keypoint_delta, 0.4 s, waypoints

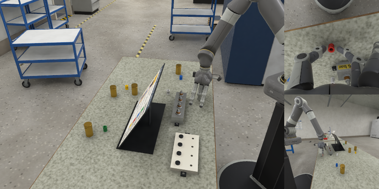R 349 824 1275, 0 100 0, -43 0 -90, 33, tips 0 -29 176, 30 124 157, 0 27 178, -30 125 157. Base. Camera 854, -1 54 84, 100 2 0

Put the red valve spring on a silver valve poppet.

R500500500495500490505500510t500506500i500500500m500493500r500499500 B500500500
